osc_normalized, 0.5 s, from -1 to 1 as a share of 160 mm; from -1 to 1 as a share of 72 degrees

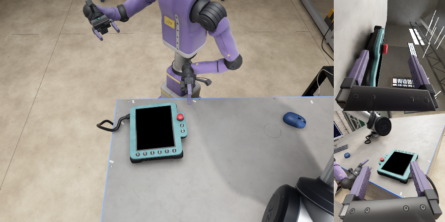R 354 -120 333, 20 98 -7, 98 -20 -8, 68. L 222 233 94, 72 69 -4, 8 -2 100, 68. Camera 795 635 952, -42 -40 -81, -69 72 0

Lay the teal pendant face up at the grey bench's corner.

[0.003, -0.001, -0.001, 0.000, 0.000, 0.000, -1.00, -0.013, 0.003, 0.009, 0.000, 0.000, 0.000, -0.99]
